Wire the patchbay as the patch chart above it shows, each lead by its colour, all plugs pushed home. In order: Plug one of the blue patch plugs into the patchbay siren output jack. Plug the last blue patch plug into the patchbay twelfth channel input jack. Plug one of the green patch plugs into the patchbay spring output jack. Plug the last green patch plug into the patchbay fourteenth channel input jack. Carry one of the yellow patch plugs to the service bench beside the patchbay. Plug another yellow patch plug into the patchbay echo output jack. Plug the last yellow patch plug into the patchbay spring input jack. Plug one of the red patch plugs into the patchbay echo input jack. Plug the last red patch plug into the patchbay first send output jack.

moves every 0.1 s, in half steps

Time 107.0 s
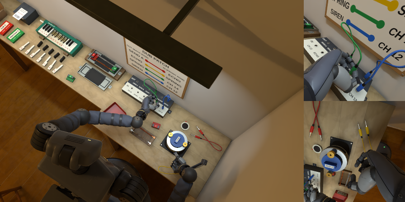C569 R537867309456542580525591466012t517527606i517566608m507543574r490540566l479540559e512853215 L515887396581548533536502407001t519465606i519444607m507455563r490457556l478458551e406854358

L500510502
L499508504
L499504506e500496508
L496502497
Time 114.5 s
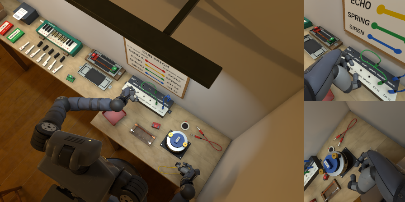C569 R544872299451548572577563511012t517527606i517566608m507543574r490540566l479540559e495850204 L482871399563577509532484407013t518473606i517433607m507457574r490460566l479461560e381845372

R499516484505486466500 L471488531489510502500
R501514486499486467500 L469488532489514502500
R503514486492484468500 L467486534489516502500
R504514489488482471500 L464486538491516502500
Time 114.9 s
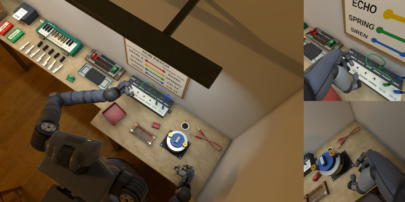C569 R545876295456562565588543519012t517527606i517566608m507543574r490540566l479540559e489848200 L475868406562578496523477405013t518473606i517433607m507457574r490460566l479461560e372840376

R506514489487480473500 L458488536491520502500
R511514488487480473500 L454490538492524500500e442458515
R511514484491484472500 L449488541494526501500e438454512
R513514484500488469500 L444488544496526499500e440454506
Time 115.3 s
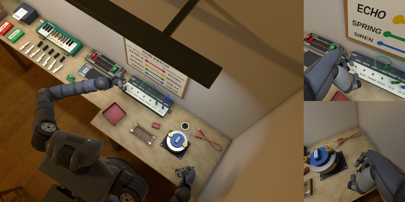C569 R548879292462574555592526529012t517527606i517566608m507543574r490540566l479540559e491845198 L465866414559578481506473404013t518473606i517433607m507457574r490460566l479461560e361831378

R513516486508490469500 L443488539497526495500
R513516486512490470500 L444490536499524494500
R511514488511490467500 L453492529499520494500
R510510492507488467500 L460494525502516492500
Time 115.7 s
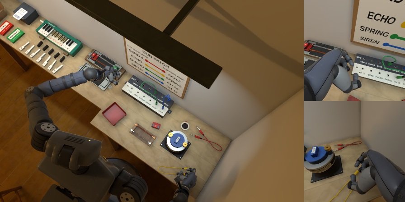C569 R551882290476578558593501537012t517527606i517566608m507543574r490540566l479540559e485843195 L454864420559576471489472405013t518473606i517433607m507457574r490460566l479461560e349824378

R507508493500486467500 L467494520502512492500
R507506495495484466500 L470496516502510492500
R507506497493484466500 L471498512502508492500
R506506499493484466500 L473498513504508493500
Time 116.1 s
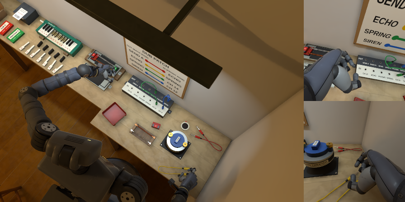C569 R553884289490584553585480548012t517527606i517566608m507543574r490540566l479540559e484840192 L447863424561573468481474405013t518473606i517433607m507457574r490460566l479461560e343820375

R505506497490486467500 L475498511504506493500
R504504499488486467500 L476498509504506493500
R504504501486486467500 L476498509503506495500
R504504499484486468500 L476498509503506495500
